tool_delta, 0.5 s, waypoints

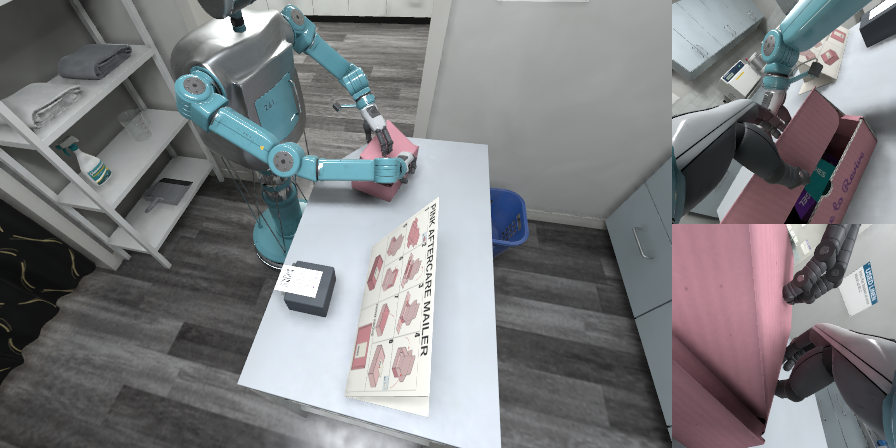R 185 779 759, 32 93 15, 43 -29 86, 26, tips 15 27 124, 21 68 126, 4 67 125. L 88 710 829, 12 97 -21, -52 24 82, 68, tips 17 -4 125, 21 -88 125, 4 -87 125. Base. Camera 833, -6 81 59, 100 8 0

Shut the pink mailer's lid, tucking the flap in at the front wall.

R501500500500500500500t500499499i500500500m500499500 L507520522475500501484t499494500i500505500m500502500 B500500500
